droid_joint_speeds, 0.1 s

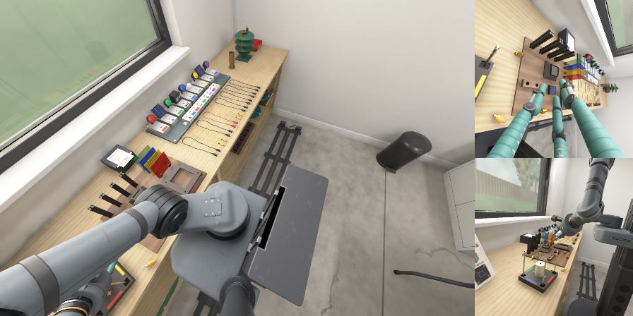R joints -32 -53 42 122 -62 78 -144, 378 219 201, 54 -60 -59, 61 -20 76, 34. Torso joints 820. Base. Camera -31 107 839, 23 -48 -85, -90 -43 0

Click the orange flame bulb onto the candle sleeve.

[0.62, -0.37, -0.39, 0.72, 0.82, -2.16, -0.33, 0.74, 0.000, 0.000, 0.000, 0.00]
